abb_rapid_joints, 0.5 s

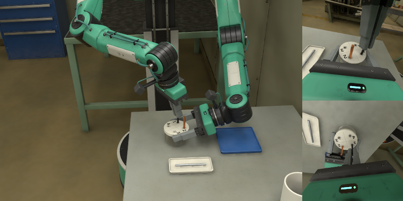R joints 56 5 -61 60 62 -88 106, 656 33 91, -13 21 -97, -87 -50 0, 5. L joints 35 3 -13 46 82 -79 83, 680 25 41, 1 -94 -34, -100 -1 0, 79. Torso joints 805. Camera 1538 -22 668, -86 -3 -51, 0 100 -5
T_ROB_R: MoveAbsJ [55.8,4.6,-60.9,59.8,61.8,-87.9,105.5], vmax, fine, tool0;
T_ROB_R: g_MoveTo 4.5;
T_ROB_L: MoveAbsJ [35.3,2.7,-13.3,45.6,81.5,-79.1,82.6], vmax, fine, tool0;
T_ROB_L: g_MoveTo 78.9;
Set_torso [804.5];

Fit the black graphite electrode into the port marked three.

T_ROB_R: MoveAbsJ [58.0,5.4,-59.0,63.6,63.0,-92.6,108.1], vmax, fine, tool0;
T_ROB_R: g_MoveTo 0.0;
T_ROB_L: MoveAbsJ [35.3,2.8,-13.3,45.5,81.5,-79.1,82.6], vmax, fine, tool0;
T_ROB_L: g_MoveTo 71.1;
